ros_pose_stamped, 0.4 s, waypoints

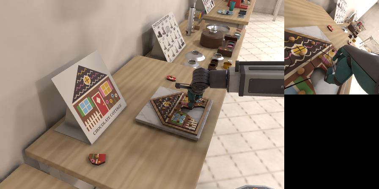R 550 180 36, 0 1 -100, 60 -80 -1, 11, tips 17 26 104, 17 69 105, 7 34 82, -8 29 72, -17 30 64. Base. Camera 29 1027 721, 59 -59 -55, -69 -72 4
pose: {position: {x: 0.5496, y: 0.1803, z: 0.0363}, orientation: {x: -0.949, y: -0.316, z: 0.000, w: 0.007}}
gripper: {position: 0.0107}
thumb: {thumb_x: 0.0173, thumb_y: 0.0261, thumb_z: 0.1042}
index: {index_x: 0.0173, index_y: 0.0693, index_z: 0.1051}
middle: {middle_x: 0.0069, middle_y: 0.0344, middle_z: 0.0822}
ring: {ring_x: -0.0085, ring_y: 0.0294, ring_z: 0.0723}
little: {little_x: -0.0173, little_y: 0.0304, little_z: 0.0640}
base: {forward: 0.0000, left: 0.0000, turn_left: 0.000}

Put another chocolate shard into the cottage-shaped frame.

pose: {position: {x: 0.5950, y: 0.1503, z: 0.0584}, orientation: {x: -0.947, y: -0.321, z: -0.001, w: 0.006}}
gripper: {position: 0.0103}
thumb: {thumb_x: 0.0172, thumb_y: 0.0262, thumb_z: 0.1044}
index: {index_x: 0.0172, index_y: 0.0689, index_z: 0.1049}
middle: {middle_x: 0.0060, middle_y: 0.0356, middle_z: 0.0859}
ring: {ring_x: -0.0086, ring_y: 0.0312, ring_z: 0.0772}
little: {little_x: -0.0175, little_y: 0.0320, little_z: 0.0691}
base: {forward: -0.0001, left: 0.0000, turn_left: 0.000}
